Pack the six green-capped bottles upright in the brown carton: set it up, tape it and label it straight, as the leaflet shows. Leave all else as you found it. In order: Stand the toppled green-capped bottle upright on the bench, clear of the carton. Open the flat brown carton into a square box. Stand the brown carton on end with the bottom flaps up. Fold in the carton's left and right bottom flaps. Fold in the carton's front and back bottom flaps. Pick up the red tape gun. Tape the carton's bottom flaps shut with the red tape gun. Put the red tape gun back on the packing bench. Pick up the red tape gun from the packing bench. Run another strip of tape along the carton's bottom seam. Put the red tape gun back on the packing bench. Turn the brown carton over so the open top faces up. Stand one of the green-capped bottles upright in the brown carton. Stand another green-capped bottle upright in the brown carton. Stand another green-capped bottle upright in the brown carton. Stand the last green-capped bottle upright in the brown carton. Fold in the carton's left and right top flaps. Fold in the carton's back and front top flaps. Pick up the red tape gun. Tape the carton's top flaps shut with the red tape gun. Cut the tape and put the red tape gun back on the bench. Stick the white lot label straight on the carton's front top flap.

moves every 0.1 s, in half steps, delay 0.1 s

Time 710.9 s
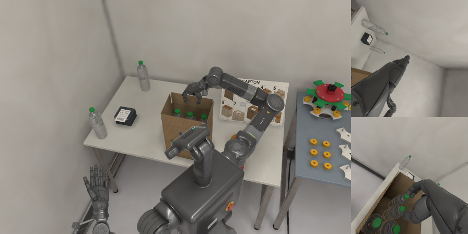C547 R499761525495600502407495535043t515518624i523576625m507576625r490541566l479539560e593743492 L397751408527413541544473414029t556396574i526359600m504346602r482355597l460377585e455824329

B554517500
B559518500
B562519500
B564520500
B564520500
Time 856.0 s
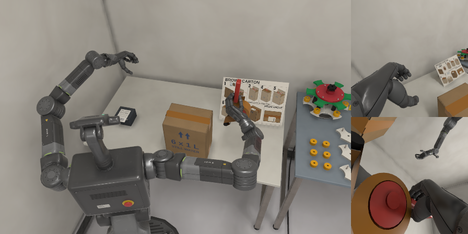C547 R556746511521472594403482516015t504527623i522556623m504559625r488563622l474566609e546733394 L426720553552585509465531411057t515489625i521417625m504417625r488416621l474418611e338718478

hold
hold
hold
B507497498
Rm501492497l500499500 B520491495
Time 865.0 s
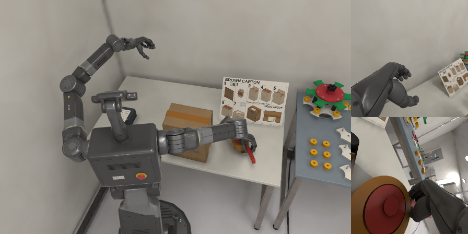C547 R585856511514587453598481493015t505526624i522555623m504559625r488562622l473565609e554764477 L446720585552585506460531413058t515489625i521417625m504417625r488416621l474418611e354718514

R488532498523532501500
R488528498521528500500
R493516499513518500500
R497504497504508501500t506532489i498489495r500494498l500498500
R498500499
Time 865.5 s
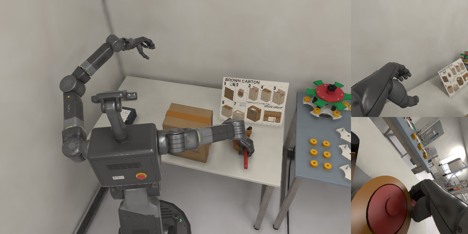C547 R583864511503595469593485466015t504527623i522554623m504559625r488562623l473566609e552767478 L446720585552585506460531413058t515489625i521417625m504417625r488416621l474418611e354718514

hold
Rt505524493i499491496m500496498r500495498l500498500
Rt501508499i500497499m500498500r500498499l500499500
Rt500499500i501500500m500501500r500501500l500501500
Rt500499500i500501500m500501500r500502500l500502500
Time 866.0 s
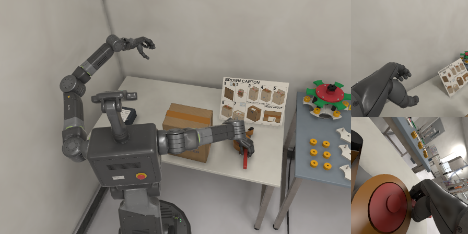C547 R583865511503595469593486465016t504526624i522555623m504559625r488563623l473566609e552768478 L446720585552585506460531413058t515489625i521417625m504417625r488416621l474418611e354718515

Rt500499500i500501500m500502500r501503500l500503500
Rt500498500i500502500m500502500r501503500l500503500
Rt502496500i500506501m500507500r500507500l500506500
Rt507491500i500515501m500512500r500509499l500511500
Rt509489500i499520501m500516500r500509499l500512500
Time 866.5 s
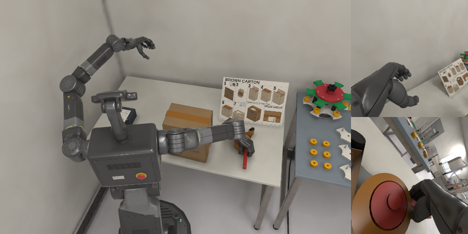C547 R582865511503595468593486465023t504523624i522559624m504563625r489567623l473570609e552768478 L446720585552585506460531413058t515489625i521417625m504417625r488416621l474418611e354718514

Rt509491500i499515501r499510499
Rt508494500i499508501m500507500l499504500
Rt507497500i500503501l499501500
hold
Ri500501500
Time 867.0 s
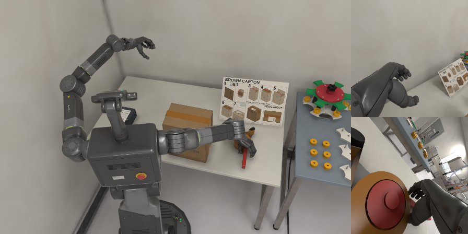C547 R583865511503595468593486465052t516512624i521578626m504579625r487580622l473582609e552768478 L446720585552585506460531413058t515489625i521417625m504417625r488416621l474418611e354718514

R498492499t501500501
R498468499t500501501
R498442499
R500426497t498503500
R498426496t497502500
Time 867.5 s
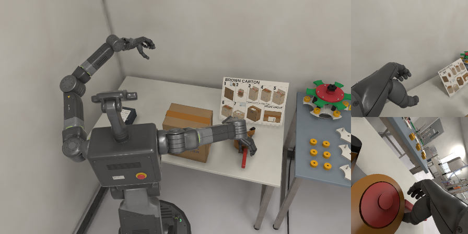C547 R582859511503595468593486465052t518512625i521579626m504579625r487580621l472582609e554764476 L446720585552585506460531413058t515489625i521417625m504417625r488416621l474418611e354718515

R497426497
R498432499
R498456499500500500500
hold
hold
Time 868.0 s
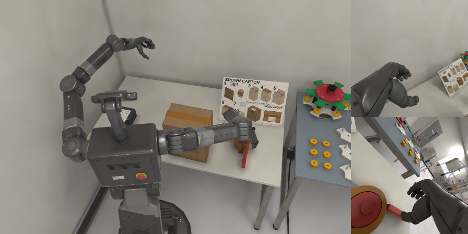C547 R582842511503595469593486465051t515514625i521579626m504579625r487580621l472582609e558756469 L446720585552585506460531413058t515489625i521417625m504417625r488416621l474418611e354718514

hold
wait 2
Lt500503500i500497501m500498500r500501500
Lt500510500i501489501m500493501r500515496l500504500
Lt500516500i502486501m501485501r501537478l503528493
Lt500518499i503482498m502480500r502540458l506544470
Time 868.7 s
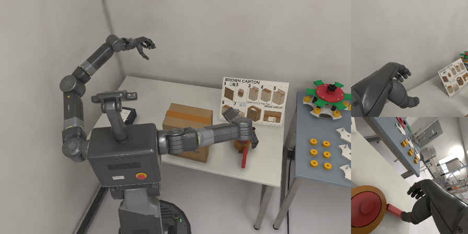C547 R582842511503595468593486465051t515514625i521579626m504579625r487580621l472582609e558756469 L446720585552585506460531413069t515495625i521410626m504413626r488425619l474421612e354718514

Lt500513498i502488498m502484499r503527451l505536452
Lt500508498i501493498l502514458
Ll499499479
Lr500499497l500499494
Lr500500499l501500498
